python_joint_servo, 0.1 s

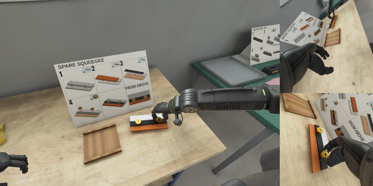R joints 98 76 -123 127 59 -35 28, 429 -237 918, 0 0 -100, 81 59 0, 19, tips 13 24 104, 20 56 105, 5 56 106, -9 36 47, -18 35 43. L joints 120 100 -121 138 96 -57 -19, 342 270 1011, 0 0 -100, -57 82 0, 34, tips 12 -16 104, 20 -62 105, 5 -62 105, -8 -34 56, -18 -33 50. Torso joints 746. Base. Head -20 43. Camera 130 -28 1422, 69 -25 -68, -34 -94 0
right.servo_j([1.714, 1.324, -2.138, 2.210, 1.022, -0.606, 0.494])
right.gripper.move(0.019)
right.move_thumb(0.013, 0.024, 0.104)
right.move_index(0.020, 0.056, 0.105)
right.move_middle(0.005, 0.056, 0.106)
right.move_ring(-0.009, 0.036, 0.047)
right.move_little(-0.018, 0.035, 0.043)
left.servo_j([2.094, 1.753, -2.120, 2.410, 1.683, -0.998, -0.336])
left.gripper.move(0.034)
left.move_thumb(0.012, -0.016, 0.104)
left.move_index(0.020, -0.062, 0.105)
left.move_middle(0.005, -0.062, 0.105)
left.move_ring(-0.008, -0.034, 0.056)
left.move_little(-0.018, -0.033, 0.050)
torso.move(0.746)
base.move(0.000, 0.000, 0.000)
head.move(-0.352, 0.750)

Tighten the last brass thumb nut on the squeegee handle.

right.servo_j([1.602, 1.294, -2.040, 2.319, 0.634, -0.877, 1.160])
right.gripper.move(0.005)
right.move_thumb(0.014, 0.041, 0.098)
right.move_index(0.019, 0.047, 0.103)
right.move_middle(0.005, 0.046, 0.102)
right.move_ring(-0.009, 0.035, 0.047)
left.move_thumb(0.013, -0.016, 0.104)
left.move_ring(-0.008, -0.034, 0.055)
left.move_little(-0.018, -0.033, 0.049)
